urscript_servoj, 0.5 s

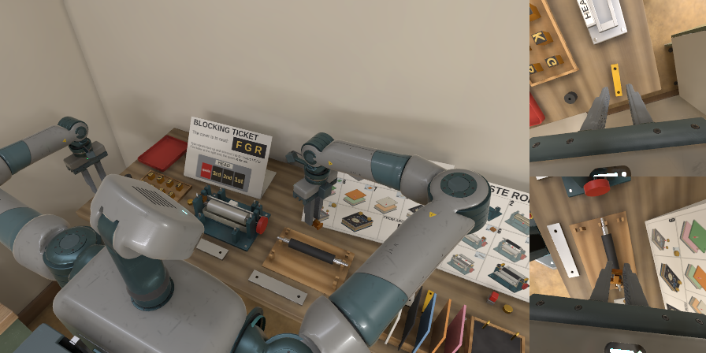R joints 109 27 -107 108 -76 78 7, 557 -96 162, 0 -1 -100, 93 -36 0, 21. L joints 88 92 -94 94 -90 84 -97, 429 687 65, 0 0 -100, -98 17 0, 34. Torso joints 671. Base. Camera -123 -306 992, 64 35 -68, 46 -89 -2
servoj([1.9082, 0.4795, -1.8691, 1.8848, -1.3256, 1.3598, 0.1303]) # right
rq_move(213) # right
servoj([1.5315, 1.6017, -1.6412, 1.6479, -1.5765, 1.4582, -1.6991]) # left
rq_move(187) # left
set_torso([0.671])
set_base([0.000, 0.000, 0.0000])

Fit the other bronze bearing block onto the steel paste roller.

servoj([1.8828, 0.1294, -1.7817, 1.6634, -1.2821, 1.3816, -0.0029]) # right
rq_move(233) # right
servoj([1.5321, 1.6025, -1.6406, 1.6502, -1.5766, 1.4587, -1.6977]) # left
set_base([0.000, 0.000, 0.0002])
